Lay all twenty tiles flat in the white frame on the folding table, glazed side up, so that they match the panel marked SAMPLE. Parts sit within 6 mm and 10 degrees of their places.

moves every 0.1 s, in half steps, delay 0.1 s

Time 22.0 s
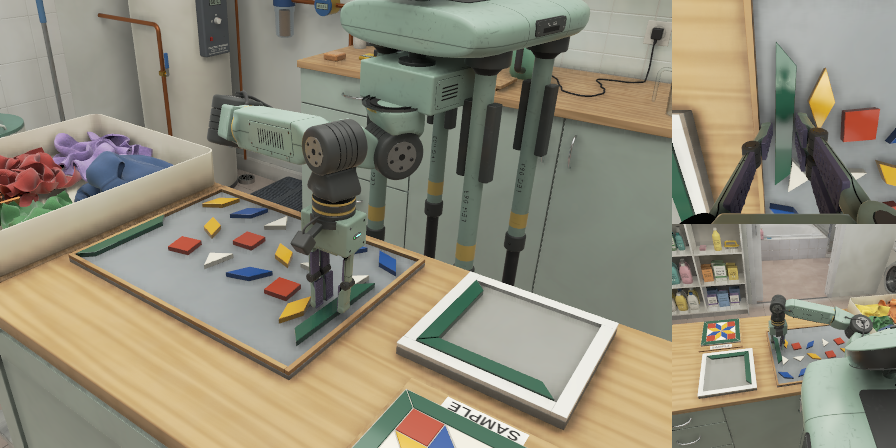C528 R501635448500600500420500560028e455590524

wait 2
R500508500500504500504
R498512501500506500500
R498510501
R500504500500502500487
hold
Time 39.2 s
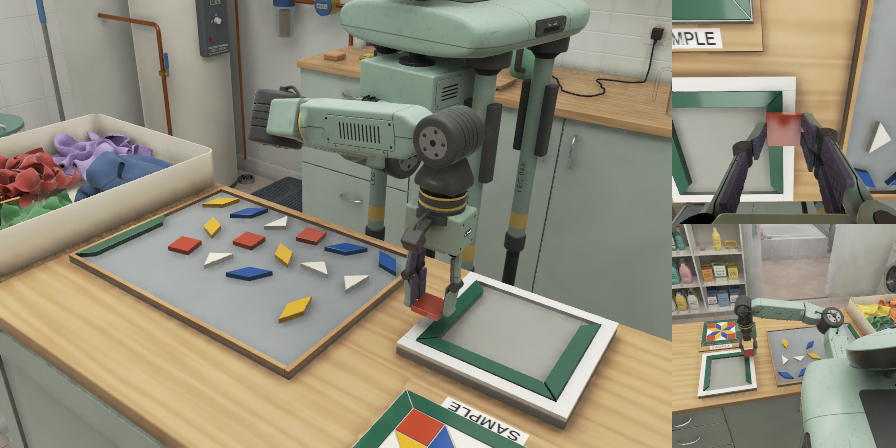C528 R539627434500600501420500561043e477581501

R541518471498498501500
R527516482
R513514491
R505510497
hold
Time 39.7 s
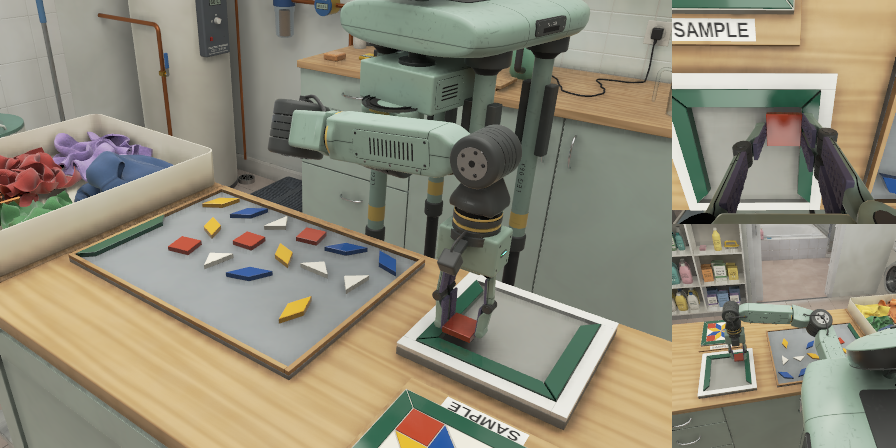C528 R547631428500600500420500560043e486583493

R500500500
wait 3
R499502498
R499506498
R499508498
R497508499
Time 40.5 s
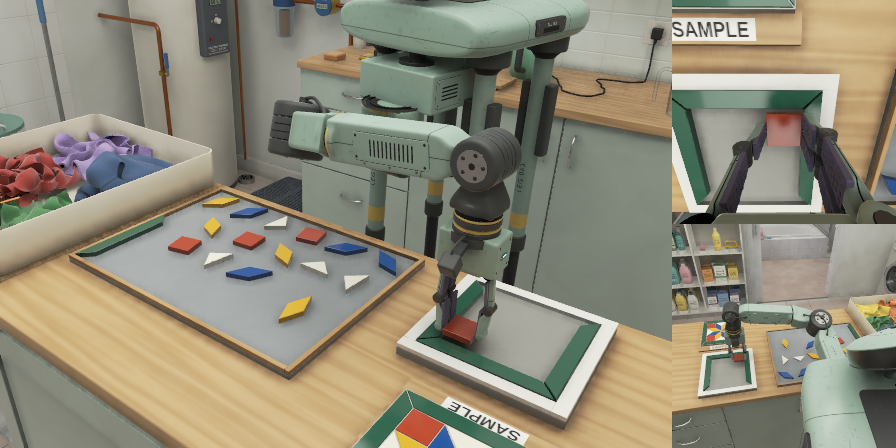C528 R548632428500600500420500560043e486584493

R500506500
R500504500
R498504501
R496504500
R496502500
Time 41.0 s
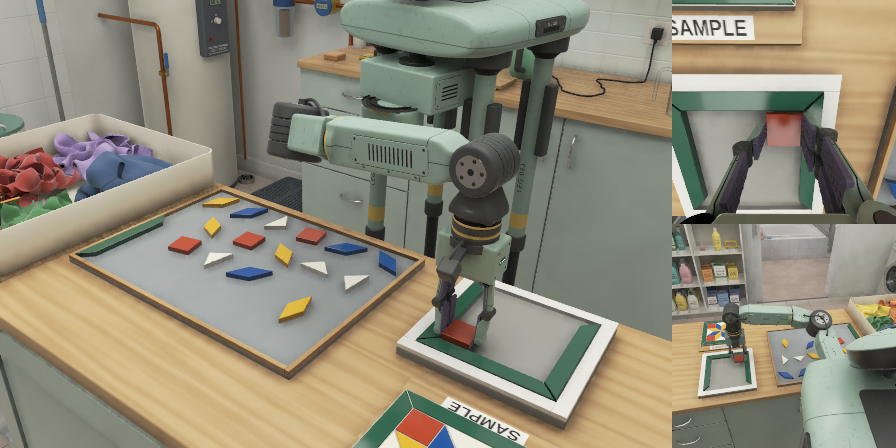C528 R547634428500600500420500560043e485584493

R497500499
R500500500499500498510
R500500500499500498505
R500500500500500500500
hold
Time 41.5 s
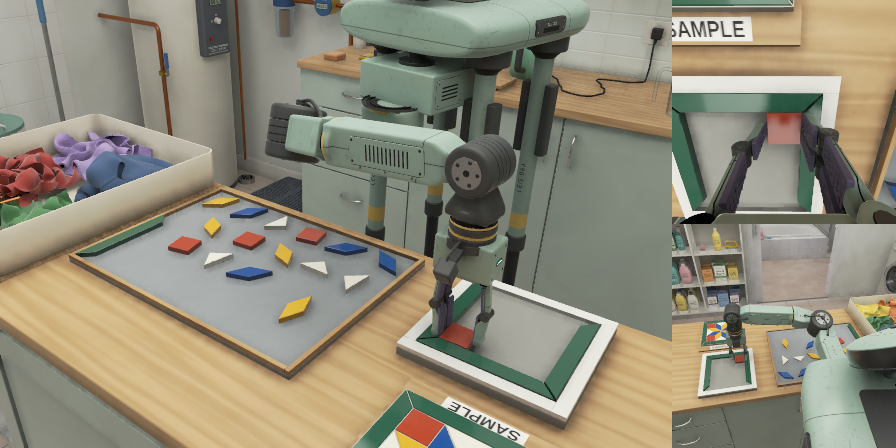C528 R547634428500600500420501560048e485585493

hold
hold
R500490500
R497480504
R485476514
